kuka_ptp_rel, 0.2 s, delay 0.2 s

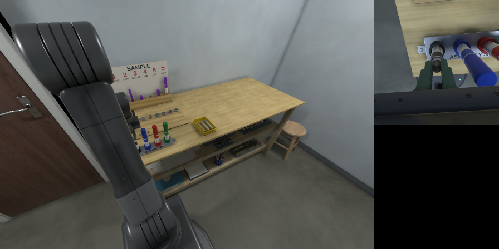R joints -7 27 96 0 56 8, 489 -10 943, 0 0 -100, -2 -100 0, 14. Torso joints 421. Base. Camera -93 -39 1471, 68 -35 -65, -46 -89 0

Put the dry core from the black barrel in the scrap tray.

PTP_REL {A1 0.04, A2 -1.08, A3 -0.62, A4 0.00, A5 1.69, A6 -0.03}
GRIP(11.0)
